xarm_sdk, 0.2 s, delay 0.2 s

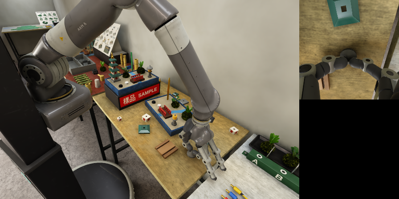R 279 -519 21, 1 0 -100, -36 -93 0, 3, tips 0 -16 158, 30 123 158, 0 11 160, -30 122 159. Base. Camera -175 -585 581, 70 44 -56, 54 -84 0
arm.set_servo_cartesian([279.1, -518.9, 20.6, -180.0, -0.4, -21.1])
arm.set_gripper_position(16)
arm.move_thumb(0.0, -15.6, 158.1)
arm.move_index(30.3, 122.8, 158.4)
arm.move_middle(0.0, 10.6, 159.8)
arm.move_ring(-30.3, 122.0, 159.0)
base.move(0.0, 0.0, 0.0)

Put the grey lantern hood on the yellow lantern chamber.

arm.set_servo_cartesian([283.3, -514.1, 41.5, -179.9, -0.4, -21.1])
arm.set_gripper_position(0)
arm.move_thumb(0.0, -11.5, 156.0)
arm.move_index(30.3, 110.0, 168.3)
arm.move_middle(0.0, 5.6, 157.7)
arm.move_ring(-30.3, 109.1, 169.1)
